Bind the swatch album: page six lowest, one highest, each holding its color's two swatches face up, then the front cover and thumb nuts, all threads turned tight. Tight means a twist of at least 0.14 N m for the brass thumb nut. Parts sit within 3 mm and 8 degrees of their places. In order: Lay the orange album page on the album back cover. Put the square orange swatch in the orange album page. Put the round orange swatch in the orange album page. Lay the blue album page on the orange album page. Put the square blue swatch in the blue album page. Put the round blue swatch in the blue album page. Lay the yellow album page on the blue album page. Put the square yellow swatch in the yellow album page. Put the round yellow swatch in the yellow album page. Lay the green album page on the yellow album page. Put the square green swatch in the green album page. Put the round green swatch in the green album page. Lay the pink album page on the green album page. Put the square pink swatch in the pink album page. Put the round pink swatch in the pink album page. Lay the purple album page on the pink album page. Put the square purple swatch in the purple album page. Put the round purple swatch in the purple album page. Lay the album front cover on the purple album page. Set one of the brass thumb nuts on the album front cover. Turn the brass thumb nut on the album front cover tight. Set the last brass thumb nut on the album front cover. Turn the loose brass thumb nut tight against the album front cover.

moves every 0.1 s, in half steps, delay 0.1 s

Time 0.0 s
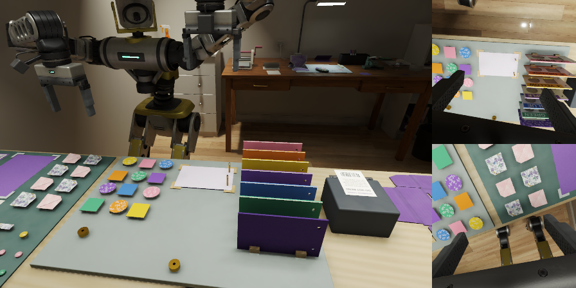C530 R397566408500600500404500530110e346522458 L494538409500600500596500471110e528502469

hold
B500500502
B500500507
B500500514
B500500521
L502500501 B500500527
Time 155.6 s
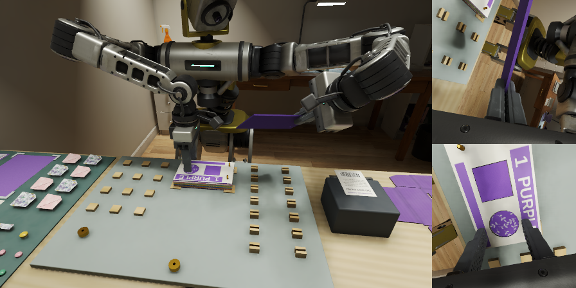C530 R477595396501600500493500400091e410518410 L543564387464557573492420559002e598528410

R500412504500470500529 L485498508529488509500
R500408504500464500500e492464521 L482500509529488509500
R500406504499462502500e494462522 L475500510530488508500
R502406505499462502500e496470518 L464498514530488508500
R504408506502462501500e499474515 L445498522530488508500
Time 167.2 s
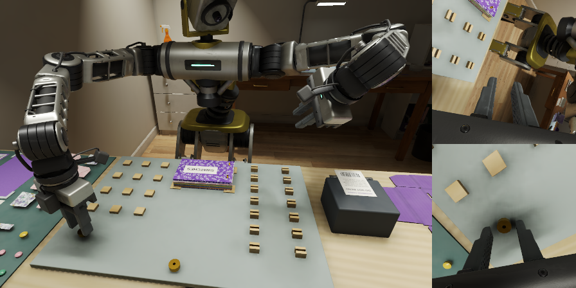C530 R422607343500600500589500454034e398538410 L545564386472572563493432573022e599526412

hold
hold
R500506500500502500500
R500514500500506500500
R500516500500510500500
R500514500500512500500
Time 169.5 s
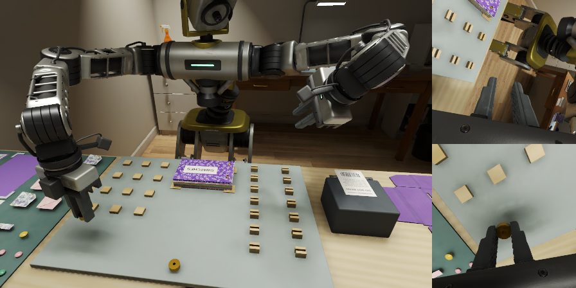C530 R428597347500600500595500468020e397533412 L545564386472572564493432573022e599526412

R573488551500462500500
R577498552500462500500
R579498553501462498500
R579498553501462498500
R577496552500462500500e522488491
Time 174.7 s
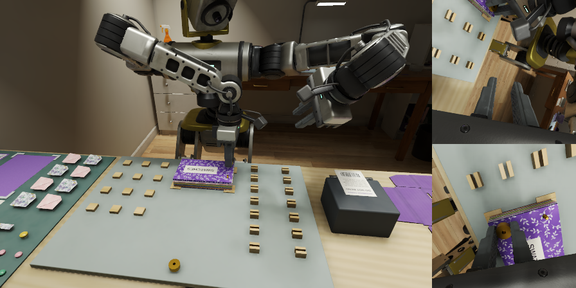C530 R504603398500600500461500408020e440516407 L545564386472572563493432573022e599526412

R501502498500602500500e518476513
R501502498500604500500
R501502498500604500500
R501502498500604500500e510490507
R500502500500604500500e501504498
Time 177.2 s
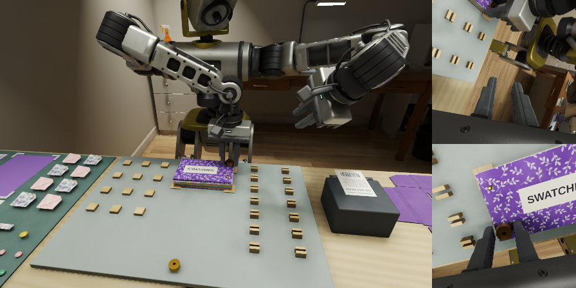C530 R505603398500600500400500499028e439518406 L545564386472572564493432573022e599526412

R500500500500394500500e491522491
R500500500500394500500
R500500500500392500500
R500500500500392500500e494518495
R500500500500394500500
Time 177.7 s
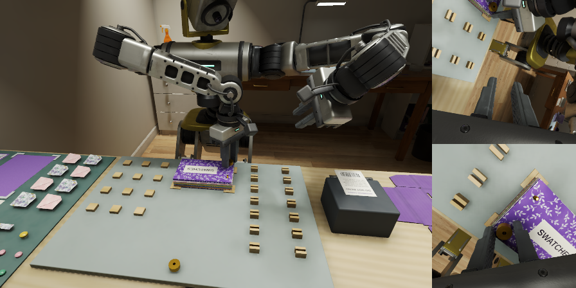C530 R505603398500600500458500409028e437524404 L545564386472572564493432573022e599526412

R500498500500394500500
R500500500500394500500e495514496
R500500500500394500500
R500500500500394500500
R500500500500394500500e495512497
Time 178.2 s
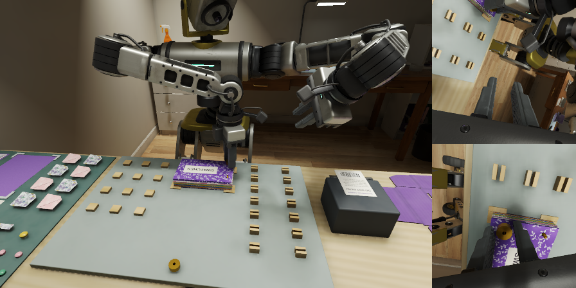C530 R504603398500600501546500411028e435529403 L545564386472572563493432573022e599526412

R500500500500394500500
R500500500500392500500
R500500500500392500500e496510498
R500500500498394499500
R500500500500394500500
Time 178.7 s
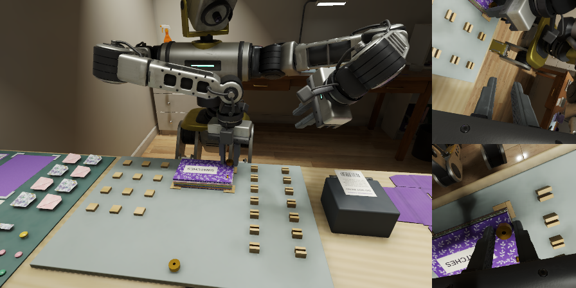C530 R504603398500600500600500502028e434532402 L545564386472572564493432573022e599526412

R500500500500394500500e496510498
R501500498500394500500
R500500500500394500500e498506499
R500500500500394500500
R500500500500400500481
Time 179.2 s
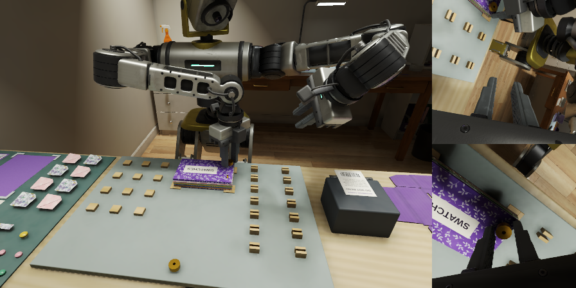C530 R505603398500600500560500580028e434535402 L545564386472572563493432573022e599526412

R500500500500440500500
R500500500500490500500
R500500500500544500500e502492501
R500500500500586500500
R500500500500604500500e504488502
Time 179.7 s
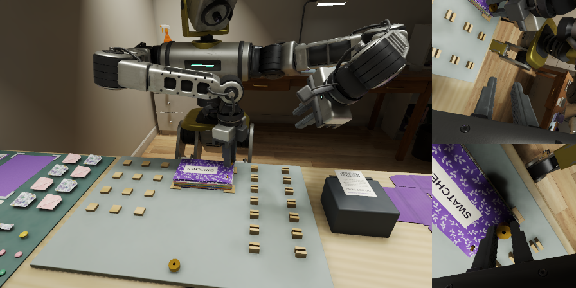C530 R505603398500600500565500576020e434535402 L545564386472572564493432573022e599526412

R500500500500606500500
R500500500500606500500
R500500500500608500500e504488502
R500500500500608500500
R500500500500606500500
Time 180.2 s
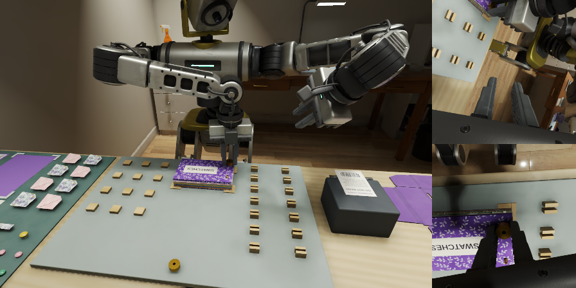C530 R504603398500600500597500474020e434532402 L545564386472572563493432573022e599526412

R500500500500606500500e505486503
R500500500500606500500
R500500500500606500500
R500500500500608500500e505480504
R500500500500608500500
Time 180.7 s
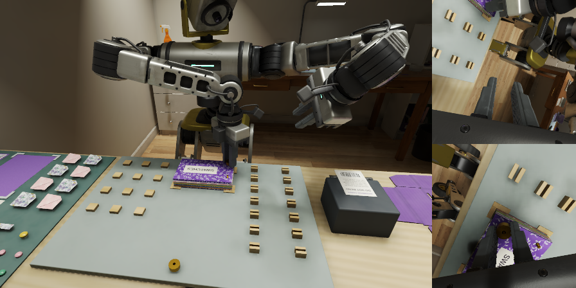C530 R504603398500600500529500404020e435528403 L545564386472572564493432573022e599526412

R500500500500606500500
R500500500500606500500e509484504
R500500500500606500500
R500500500500606500500
R500502500500608500500e510478507
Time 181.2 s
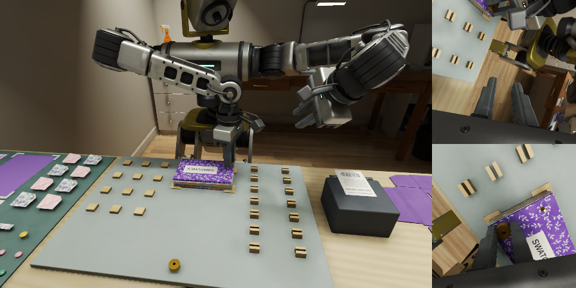C530 R504603398500600500442500418020e436524404 L545564386472572564493432573022e599526412

R500502500500608500500
R500500500500606500500
R500502500500606500500e512480508
R500502500500606500500
R500502500502606501500e515476511
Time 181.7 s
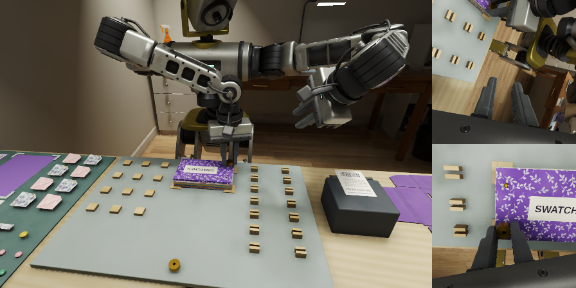C530 R505603398500600500401500516020e439518406 L545564386472572563493432573022e599526412

R500502500502608501500
R500502500500608500500
R500502500500606500500e517472515
R500502500499606502500
R500502500499600502500
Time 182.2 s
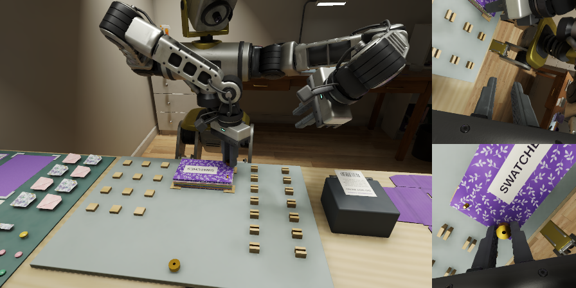C530 R505603398500600500453500588020e444511410 L545564386472572563493432573022e599526412

R498500499500562500500
hold
hold
hold
R500502500500498500510
R500502500500490500508
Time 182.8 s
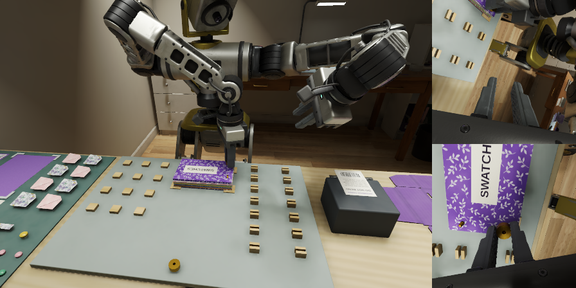C530 R505603398500600500478500598029e445509411 L545564386472572564493432573022e599526412

R500500500500452500500e494508495
R500498500500414500500
R500500500500396500500
R500500500500394500500e483526485
R500500500500394500500
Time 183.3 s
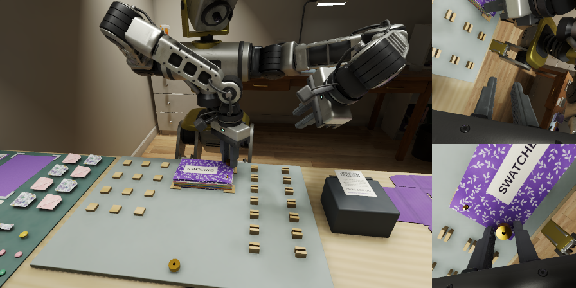C530 R504603398500600500417500556028e441515408 L545564386472572564493432573022e599526412

R500500500500394500500e490524489
R500500500500394500500
R502500501500392500500
R500500500500392500500e491522491
R498500499500394500500
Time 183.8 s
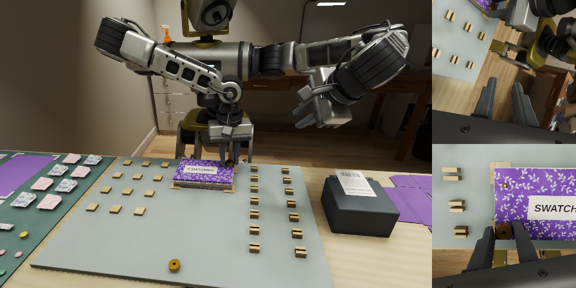C530 R505603398500600500405500468028e438521405 L545564386472572563493432573022e599526412

R500500500500394500500e494516495
R500502500500394500500
R503500499500394500500
R500500500500394500500e495516496
R500500500500394500500
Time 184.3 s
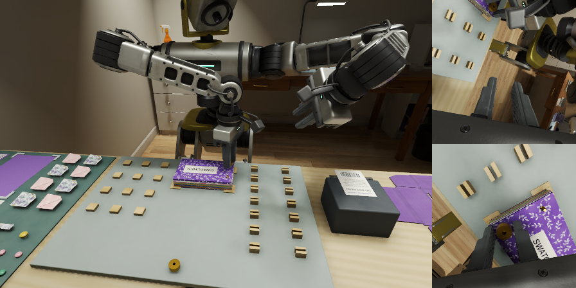C530 R505603398500600500486500401028e436527403 L545564386472572564493432573022e599526412

R500500500500394500500
R500500500500394500500e497514496
R500500500500392500500
R500500500500392500500
R500500500500394500500e496510498
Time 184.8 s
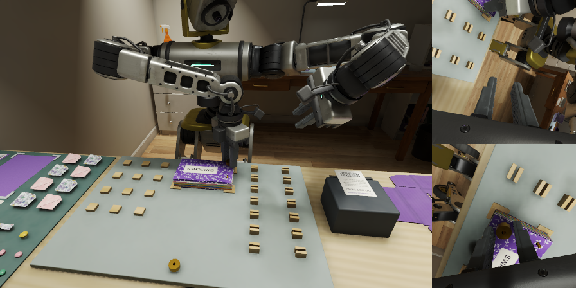C530 R505603398500600500571500429028e435531402 L545564386472572563493432573022e599526412

R500500500500394500500
R500500500500394500500
R500500500500394500500e498508499
R500500500500394500500
R500500500500392500500
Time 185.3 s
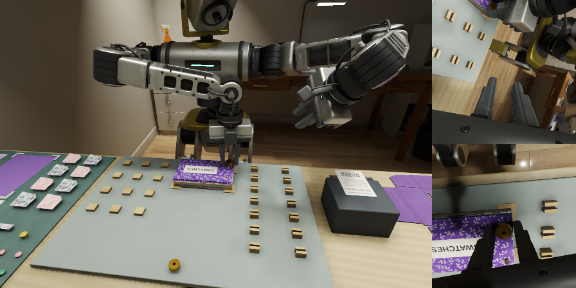C530 R505603398500600500595500532028e434534402 L545564386472572564493432573022e599526412

R500500500500392500500e498504499
R500500500501394498500
R500500500501402498481
R500502500500440500500
R500500500500488500500
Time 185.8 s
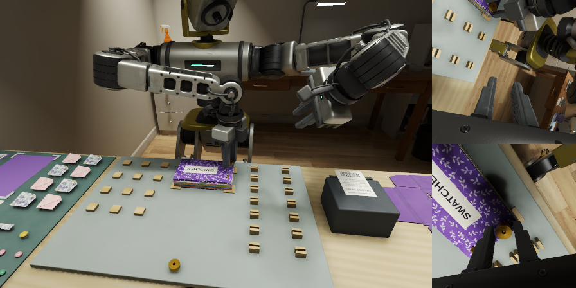C530 R505603398500600500537500593020e433537402 L545564386472572564493432573022e599526412

R500500500500544500500e502492501
R500500500500588500500
R500500500499604502500
R500500500500606500500e504488502
R500500500500608500500
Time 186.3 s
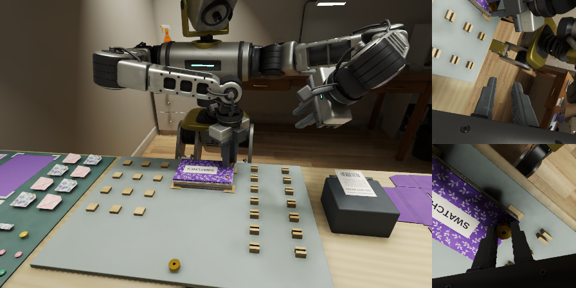C530 R504603398500600500585500553020e434534402 L545564386472572564493432573022e599526412

R500500500499608502500
R500500500500606500500e504488502
R500500500500606500500
R500500500499606502500
R500500500500606500500e505486503
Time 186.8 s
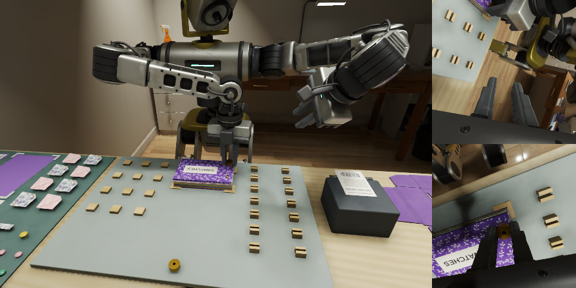C530 R504603398500600500585500447020e434532402 L545564386472572563493432573022e599526412

R500500500500608500500
R500500500500608500500e507484503
R500500500500606500500
R500500500500606500500
R500500500500606500500e505482504
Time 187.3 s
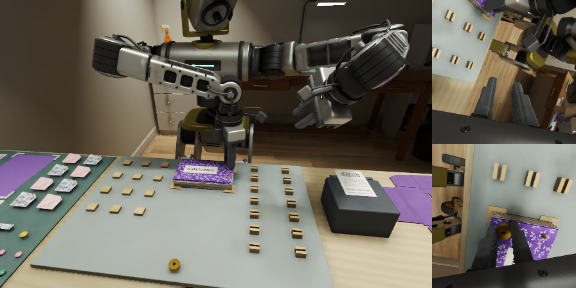C530 R504603398500600500510500400020e435528403 L545564386472572564493432573022e599526412

R500500500500606500500
R500500500502608501500e508480506
R500500500502608501500
R500500500500606500500
R500500500500606500500e510478507
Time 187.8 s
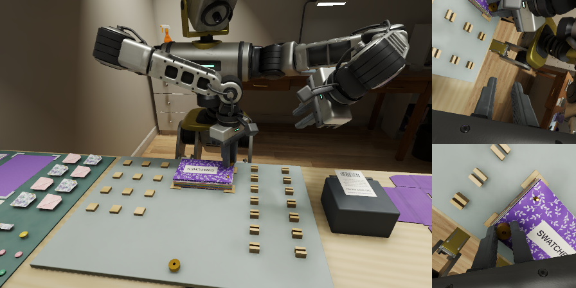C530 R504603398500600500420500440020e437523405 L545564386472572564493432573022e599526412

R500500500500606500500
R500500500500606500500
R500500500500608500500e513476510
R500500500500608500500
R500500500500606500500
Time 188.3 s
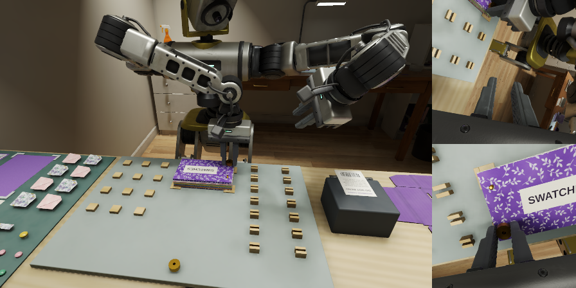C530 R505603398500600500411500545020e440516407 L545564386472572564493432573022e599526412

R500500500500606500500e517472515
R500502500500606500500
R500500500499600502500
R500500500499562502500
R500500500500522500500
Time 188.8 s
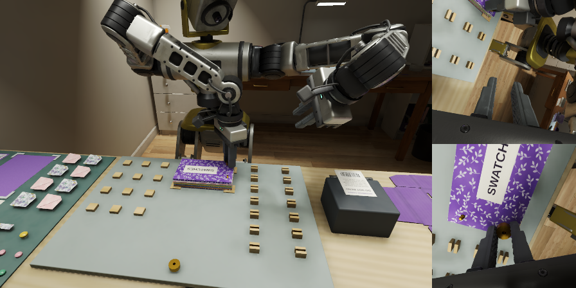C530 R505603398500600500475500597020e444510411 L545564386472572564493432573022e599526412

hold
hold
R500500500500496500510
R500500500500488500508
R500500500500452500500e494508495
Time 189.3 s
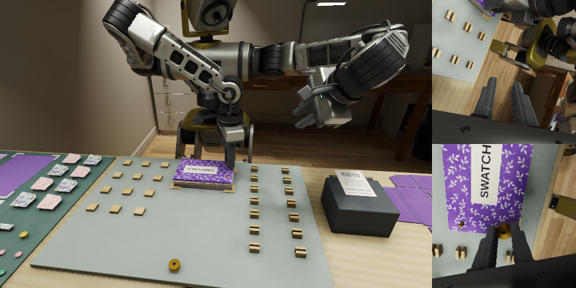C530 R505603398500600500475500597028e444511410 L545564386472572564493432573022e599526412

R500500500500414500500
R500500500500396500500
R500500500500392500500e485526486
R500500500500394500500
R500500500500394500500e487524490
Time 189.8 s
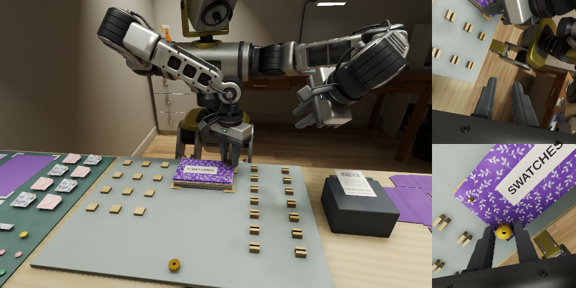C530 R505603398500600500408500538028e440517407 L545564386472572563493432573022e599526412

R500502500500392500500
R500500500500392500500e491522491
R500500500500394500500
R500500500500394500500
R500500500500394500500e492518494
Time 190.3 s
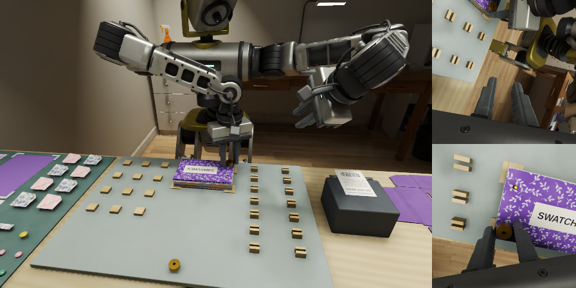C530 R505603398500600500414500450028e437524404 L545564386472572563493432573022e599526412

R500500500500394500500
R500500500500392500500e495516496
R500502500500392500500
R500500500500394500500
R500500500500394500500e499512497
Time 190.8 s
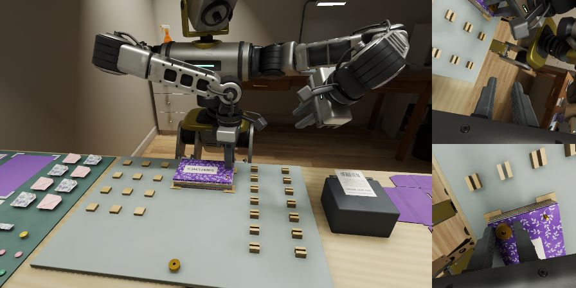C530 R504603398500600501508500400028e435529403 L545564386472572564493432573022e599526412

R500500500500392500500
R500500500500392500500
R500500500500394500500e501508498
R500500500500394500500
R500500500498392499500
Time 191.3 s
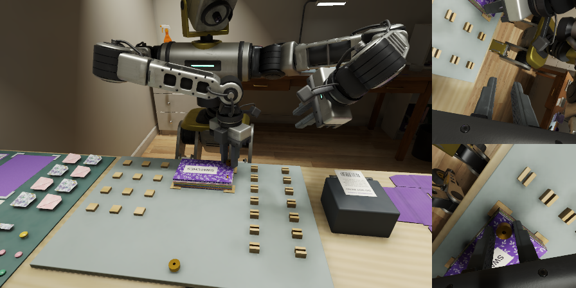C530 R504603398500600501584501446028e435532402 L545564386472572563493432573022e599526412

R500500500500392500500
R500500500500394500500e498508499
R500500500500394500500
R500500500500392500500
R500500500500392500500e496510498
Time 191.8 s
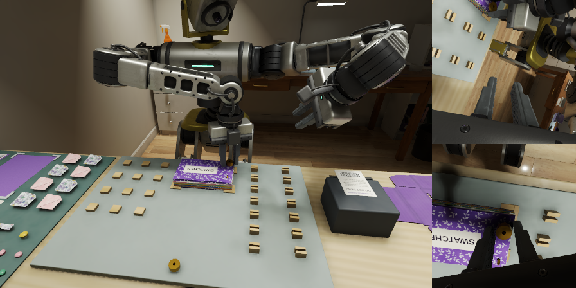C530 R504603398499600500590500543028e434535402 L545564386472572564493432573022e599526412

R500500500500394500500
R500500500500400500481e498506499
R500500500501440498500
R500500500501490498500
R500500500500544500500
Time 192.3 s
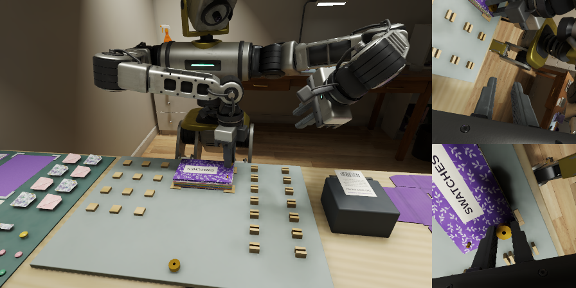C530 R504603398500600500536500593020e433537402 L545564386472572564493432573022e599526412

R500500500500586500500e504488502
R500500500500604500500
R500500500500608500500
R500500500500608500500e504486502
R500500500502608501500
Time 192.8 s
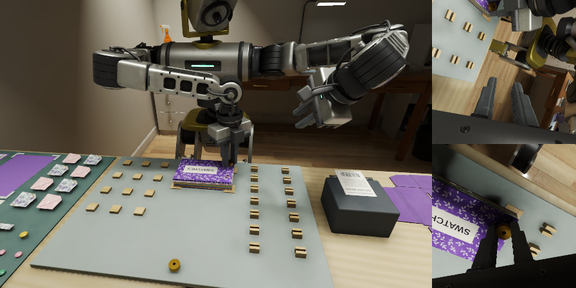C530 R504603398500600500596500527020e434534402 L545564386472572564493432573022e599526412

R500500500502606501500
R500500500500606500500e504488502
R500500500500608500500
R500500500500608500500
R500500500499606502500e505488503
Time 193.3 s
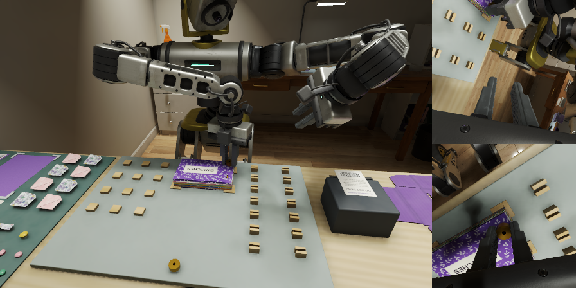C530 R504603398500600500580500439020e434532402 L545564386472572563493432573022e599526412

R500500500499606502500
R500500500500608500500e505480504
R500500500500608500500
R500500500500608500500
R500500500500608500500e505484504
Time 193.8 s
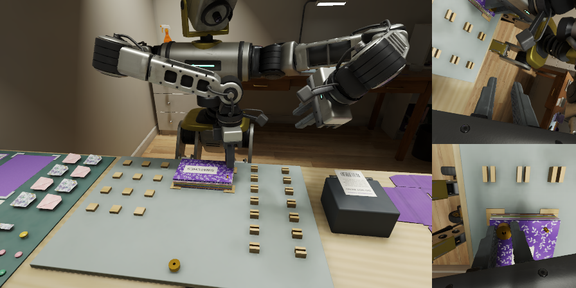C530 R505603398500600500480500402020e436527403 L545564386472572564493432573022e599526412

R500500500500606500500
R500500500500606500500e506480505
R500500500500608500500
R500500500500608500500e508480506
R500500500500606500500
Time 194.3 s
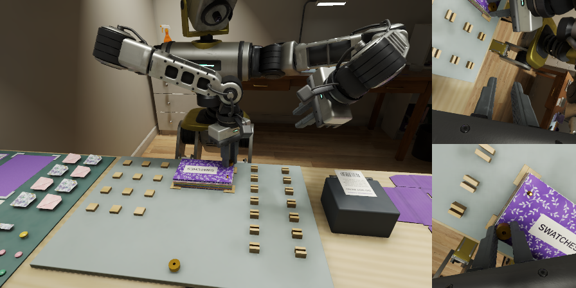C530 R504603398500600500406500466020e438522405 L545564386472572564493432573022e599526412

R500500500500606500500e509478509
R500500500500608500500
R500500500500608500500e513474510
R500500500500606500500
R500500500500606500500e515474514
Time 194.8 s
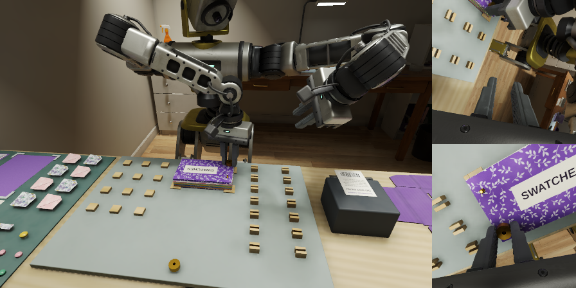C530 R504603398500600500422500562020e441516407 L545564386472572563493432573022e599526412

R500500500500608500500
R500500500500600500500
R500500500500562500500
hold
hold
